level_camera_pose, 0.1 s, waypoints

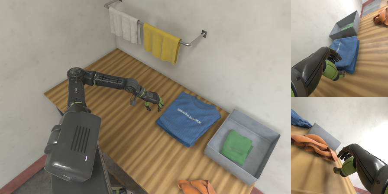R 288 1078 152, 52 73 44, 56 -68 48, 36, tips 15 21 125, 21 73 125, 4 72 125, -12 73 121, -28 75 109. L 51 948 704, 14 99 -2, -99 15 7, 39, tips 15 -20 124, 21 -74 125, 4 -74 125, -12 -74 122, -28 -76 109. Base. Camera 1924, 0 76 65, 100 0 0
R572769288552573544556432548036t500500500i500500500m500500500r500500500l500500500 L513737426514599498401515507039t500500500i500500500m500500500r500500500l500500500 B500500500

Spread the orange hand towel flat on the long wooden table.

R573770288551574544556432548037i500499500m500501500 L513737426515599498401515506040i500501500r500501500
